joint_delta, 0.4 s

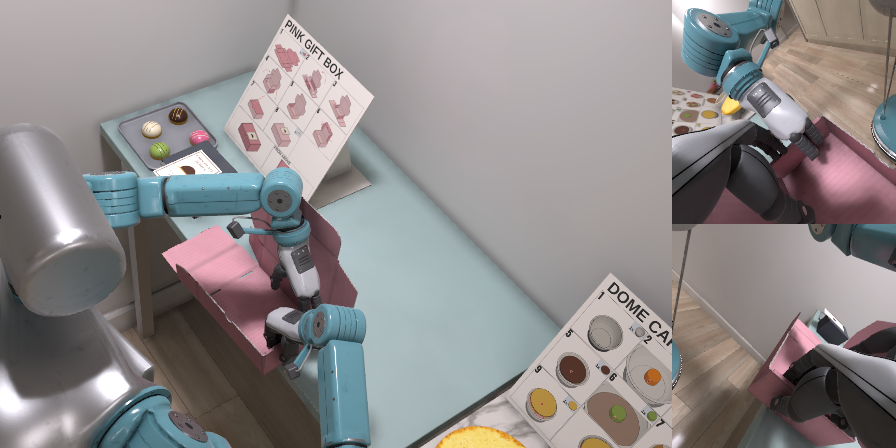R joints 45 32 -48 101 69 -72 -34, 450 -90 36, 0 0 -100, 17 98 0, 2, tips 15 42 124, 21 58 125, 4 60 125. L joints 70 0 -58 61 73 -82 -50, 511 -48 88, 1 15 -99, 16 98 15, 75, tips 15 -2 125, 21 -91 126, 4 -93 126. Torso joints 291. Base. Camera -206 -610 1319, 55 38 -74, 66 -74 11

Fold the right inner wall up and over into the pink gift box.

R475535517537485514538498t503522490i499483493m500492497 L536472476463519477482504t500500500i500499500m497493501 B500500500
